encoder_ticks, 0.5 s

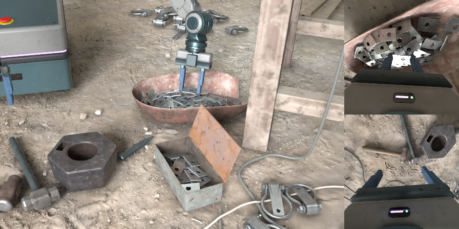R joints 45 -22 37 -15 -84 17, 692 26 279, 0 0 -100, 0 100 0, 110. L joints -4 37 52 68 -48 -71, 391 591 68, 30 -18 -94, 51 86 0, 47. Torso joints 301. Camera 1583 223 805, -80 21 -56, 24 97 2
2559,1799,2466,1873,1092,2247,110,2007,2467,2640,2823,1502,1246,47,301

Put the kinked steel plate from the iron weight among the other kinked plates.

2559,1799,2467,1873,1091,2247,110,2002,2470,2652,2821,1498,1256,58,301
